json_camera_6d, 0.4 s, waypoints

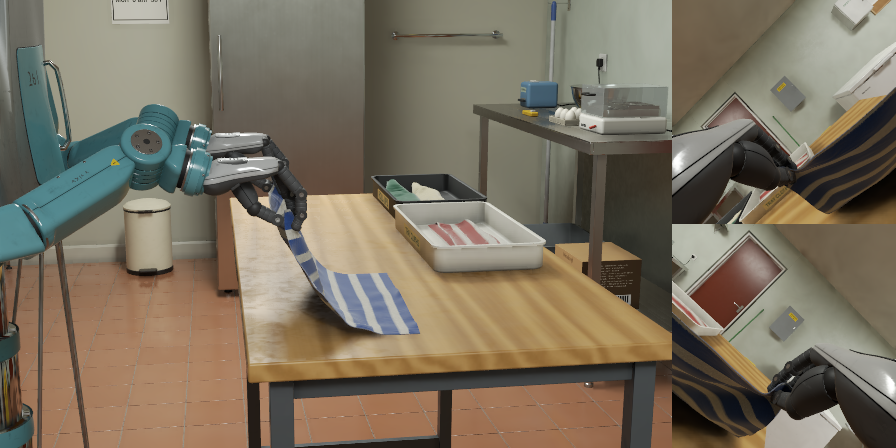R -61 -1 1323, 58 78 25, 80 -59 -1, 0, tips 18 43 123, 28 50 125, 5 50 123. L -97 -59 1596, 58 78 24, -81 59 3, 0, tips 13 -42 125, 21 -50 126, 5 -51 125. Base. Camera 437, -1 -98 -21
{"right": {"position": [-0.061, -0.001, 1.323], "rotation": [-0.144, -0.205, 0.968, 0.805, -0.593, -0.006], "gripper": 0.000, "thumb": [0.018, 0.043, 0.123], "index": [0.028, 0.050, 0.125], "middle": [0.005, 0.050, 0.123]}, "left": {"position": [-0.097, -0.059, 1.596], "rotation": [0.114, 0.209, -0.971, -0.806, 0.592, 0.033], "gripper": 0.000, "thumb": [0.013, -0.042, 0.125], "index": [0.021, -0.050, 0.126], "middle": [0.005, -0.051, 0.125]}, "base": [0.000, 0.000, 0.000]}

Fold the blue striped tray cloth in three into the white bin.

{"right": {"position": [-0.039, -0.058, 1.314], "rotation": [-0.153, -0.206, 0.967, 0.809, -0.588, 0.003], "gripper": 0.000, "thumb": [0.018, 0.063, 0.113], "index": [0.020, 0.037, 0.118], "middle": [0.004, 0.046, 0.121]}, "left": {"position": [-0.075, -0.117, 1.587], "rotation": [0.114, 0.210, -0.971, -0.811, 0.585, 0.032], "gripper": 0.000, "thumb": [0.019, -0.072, 0.111], "index": [0.019, -0.030, 0.116], "middle": [0.005, -0.043, 0.120]}, "base": [0.000, 0.000, 0.000]}
